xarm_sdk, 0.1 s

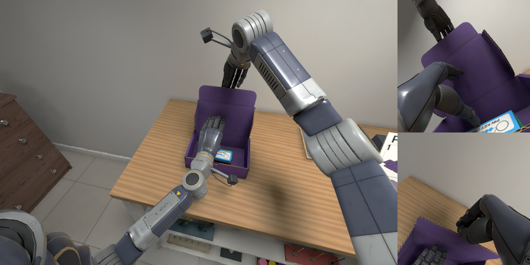R 674 40 270, 2 17 -99, 100 -2 2, 0, tips 14 40 123, 21 49 125, 4 50 124, -13 51 122, -28 53 109. L 596 39 103, 85 -10 -52, -52 5 -85, 96, tips 16 8 123, 21 -106 124, 4 -107 125, -12 -108 121, -28 -105 102. Base. Head 12 44. Camera 112 17 576, 70 15 -69, 21 -98 0
right.set_servo_cartesian([673.6, 40.2, 270.3, 179.1, -9.8, 89.1])
right.set_gripper_position(0)
right.move_thumb(13.9, 39.9, 123.4)
right.move_index(21.4, 49.0, 125.1)
right.move_middle(3.7, 49.5, 124.4)
right.move_ring(-12.7, 51.0, 121.9)
right.move_little(-27.7, 52.7, 109.3)
left.set_servo_cartesian([596.2, 39.3, 102.8, -121.5, -0.3, -96.4])
left.set_gripper_position(850)
left.move_thumb(15.7, 8.2, 123.2)
left.move_index(21.2, -105.8, 124.2)
left.move_middle(3.9, -107.0, 125.0)
left.move_ring(-12.1, -107.5, 120.9)
left.move_little(-28.2, -105.0, 101.8)
base.move(0.0, 0.0, 0.0)
head.move(12.0, 43.9)

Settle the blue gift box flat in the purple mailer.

right.set_servo_cartesian([674.7, 40.2, 269.6, 179.1, -9.8, 89.1])
right.move_thumb(14.2, 43.7, 122.6)
right.move_index(21.2, 50.4, 125.2)
right.move_middle(3.8, 49.5, 124.7)
right.move_ring(-12.7, 50.9, 121.9)
right.move_little(-27.8, 53.4, 109.3)
left.set_servo_cartesian([597.5, 41.5, 112.0, -120.6, 0.0, -95.9])
left.move_thumb(14.9, 17.7, 119.2)
left.move_index(21.2, -107.4, 123.3)
left.move_middle(3.9, -109.0, 125.0)
left.move_ring(-12.1, -108.6, 121.4)
left.move_little(-28.2, -106.0, 100.8)
base.move(-0.1, 0.1, 0.0)
